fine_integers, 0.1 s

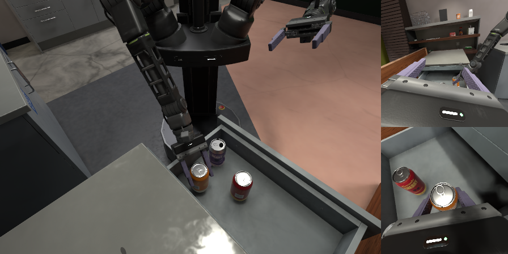R 642 18 93, 57 33 -76, 50 -87 0, 66. L 389 286 438, 81 -58 -7, -57 -75 -33, 110. Camera 967 33 729, -66 -7 -75, -5 100 -5
64190,1762,9341,-26908,-7209,-10045,6571,38883,28628,43814,19199,-10069,20007,11000

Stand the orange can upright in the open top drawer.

64175,1717,8803,-26906,-7198,-10054,5600,38902,28633,43809,19191,-10089,20016,11000
